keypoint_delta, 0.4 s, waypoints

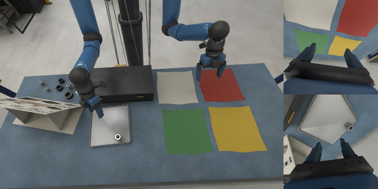R -261 627 224, 3 94 -35, 83 -22 -51, 61. L 323 560 388, 14 94 -31, 99 -12 10, 94. Base. Camera 788, -3 89 46, 100 4 0

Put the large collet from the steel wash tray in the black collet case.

R567531434488490469513512533 L500500500 B500500500
